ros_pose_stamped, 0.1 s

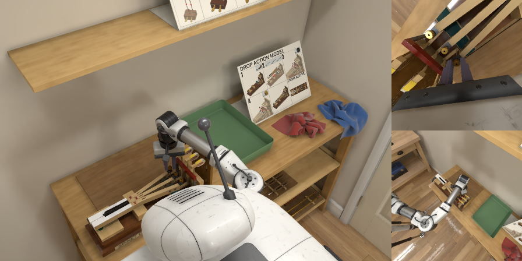R 720 -283 996, -1 0 -100, 44 90 0, 18. Base. Camera -117 219 2093, 59 -44 -68, -59 -81 1
pose: {position: {x: 0.7197, y: -0.2827, z: 0.9959}, orientation: {x: -0.225, y: -0.974, z: -0.001, w: 0.004}}
gripper: {position: 0.0181}
base: {forward: 0.0000, left: 0.0000, turn_left: 0.000}

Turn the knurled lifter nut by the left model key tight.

pose: {position: {x: 0.7195, y: -0.2827, z: 0.9960}, orientation: {x: -0.233, y: -0.972, z: -0.001, w: 0.004}}
gripper: {position: 0.0091}
